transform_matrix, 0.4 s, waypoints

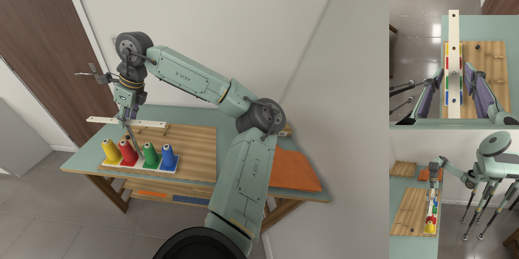R 603 288 1038, 2 44 -90, 100 -5 0, 46. Base. Camera 241 7 1311, 76 7 -64, 9 -100 0
matrix: 0.040 0.999 0.022 0.603 0.898 -0.046 0.437 0.288 0.437 0.003 -0.899 1.038; gripper: 0.046
base: 0.000 0.000 0.000

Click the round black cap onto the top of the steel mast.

matrix: 0.025 1.000 0.013 0.611 0.895 -0.029 0.446 0.296 0.446 0.001 -0.895 1.077; gripper: 0.042
